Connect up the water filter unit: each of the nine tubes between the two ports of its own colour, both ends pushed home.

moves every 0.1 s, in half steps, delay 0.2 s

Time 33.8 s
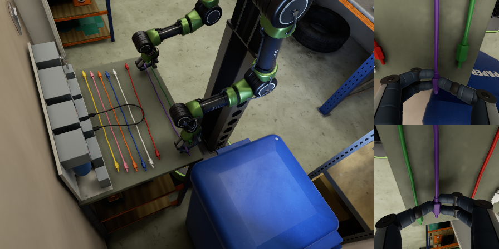C557 R481768497476597510415485449007t500487628i512512631m488512631e554687521 L539768378493597475593515533005t500510626i512488631m488488631e602688420

R503410490468478508500t500509495i500492496m500492496 L493410508515520529500
R505406483473468511500 L490406513509532528500
R505412478481460515500t500510494i500491495m500491495 L486412518500540526500
R506420475488456517500 L483420521493544521500t500484489i500516489m500517489
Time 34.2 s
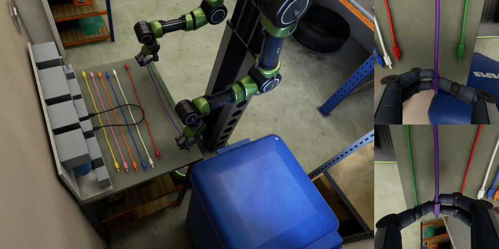C557 R481757496474596494420475445006t500488628i512512631m488512631e562685521 L538757379479596483593525528005t500510626i512488631m488488631e608685426

R504426469492454519500t500511493i500490494m500490494 L480430520491546517500t500486492i500515491m500515491
R502430463493454521500 L475438517491548517500
R501432453495454519500 L467450513494548515500
R498436443495452517500t500511493i500489494m500489494 L462464510497550512500
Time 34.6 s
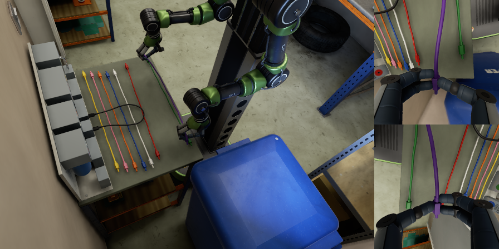C557 R482744492468593480438464430006t500488627i512512631m488512631e568681526 L535744382464593488593536505005t500510626i512488631m488488631e615682428

R498438433495452517500 L454476506502550509500
R495440425497454515500t500512493i500488493m500488493 L450486501503550508500
R493442419496454514500 L446490499505550506500
R491442418496454514500t500513492m500487492 L446494499505550506500
